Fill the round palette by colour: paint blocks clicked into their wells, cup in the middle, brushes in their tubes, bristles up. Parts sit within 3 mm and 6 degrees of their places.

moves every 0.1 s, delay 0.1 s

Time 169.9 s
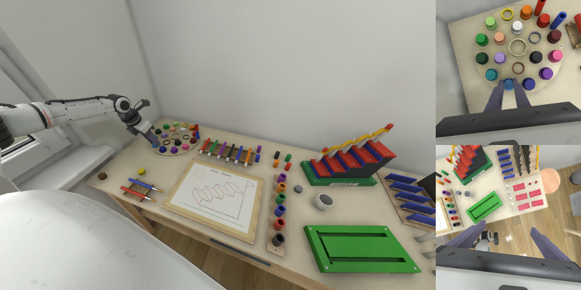C544 R620551234512599512572500431128e610515157 L417632385514596526588500452026e381546300 E529543

L500500499
L499501499
hold
hold
L499501499500500500511
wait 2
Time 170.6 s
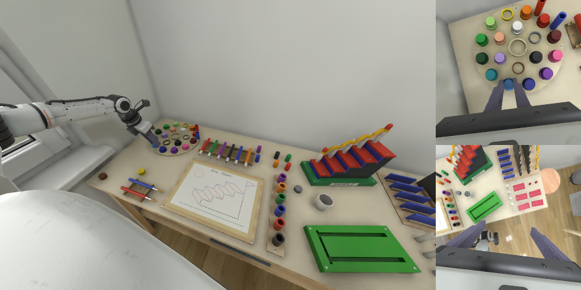C544 R620551234512599513572500431128e610516157 L417632386514595526588500452026e381547301 E529543

hold
L501496501
L501489501
L500481496500499500500
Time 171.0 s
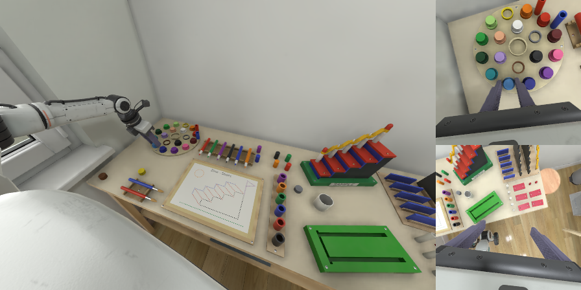C544 R620551234512599513572500431128e610516157 L417632385514596526588500452037e381546300 E529543

L499474489502497499500
L498475478504495498500
L498482466507494496500
L497490459508493496500
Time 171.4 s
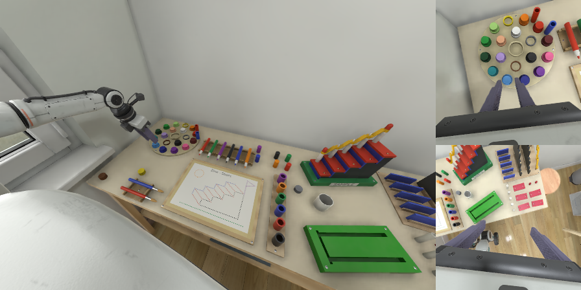C544 R620551234512599513572500431128e610516157 L416622380514594530590500456037e376544293 E529543

L497496456509491496500e478491448
L498499455509491496500e482493446
L498499455508492496500e488494448
L499499459507493497500
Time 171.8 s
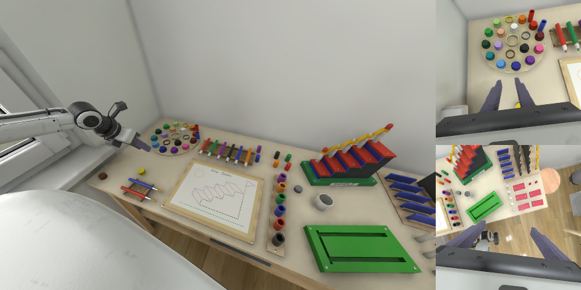C544 R620551234512599512572500431128e610515157 L415619361514588545595501468037e366540270 E529543

L499501465505495498500
L500503475503497498500
L500505486502499499500
L500504494
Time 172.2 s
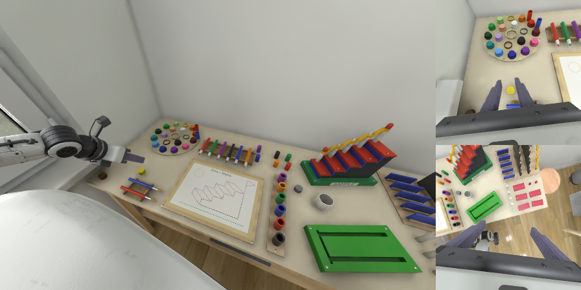C544 R620550234512599513572500431128e610515157 L414619346513583554597500477037e364537253 E529543

hold
L500501500
hold
hold
hold
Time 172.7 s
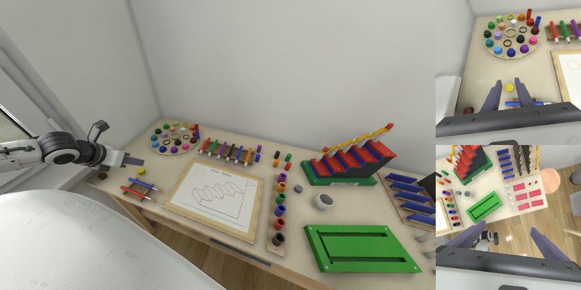C544 R620550234512599513572500431128e610515157 L414620344513583555597500477037e364537251 E529543

L500509500
L499518500500499500500
L499523501
L500524500e500510510
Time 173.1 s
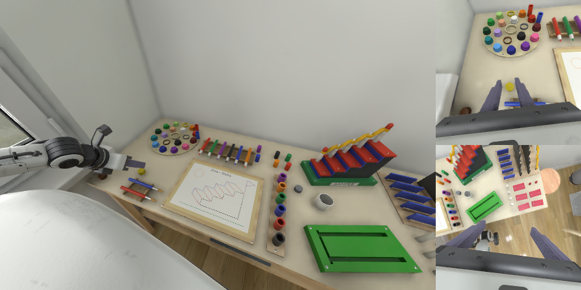C544 R620550234512599513572500431128e610515157 L414625344513583555597500477037e364537253 E529543

L500519499e500510506
L500512499
L500506500
hold
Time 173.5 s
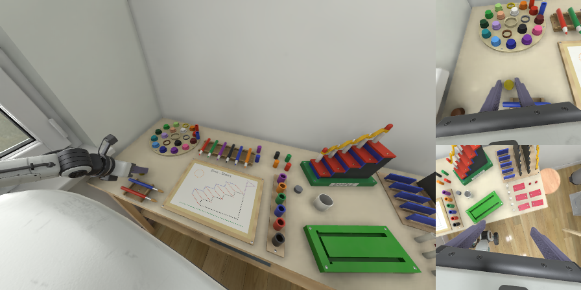C544 R620551234512598513572500431128e610516157 L414633344513583555597500477037e364542256 E529543

hold
hold
hold
L500500500500500500463
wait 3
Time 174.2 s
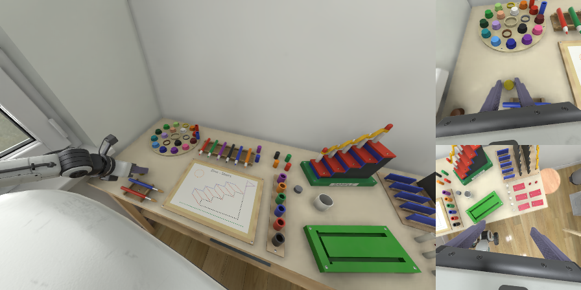C544 R620551234512599513572500431128e610516157 L414633345513583555597500477031e364542256 E529543

hold
hold
L500496500
L500488500
L501478503
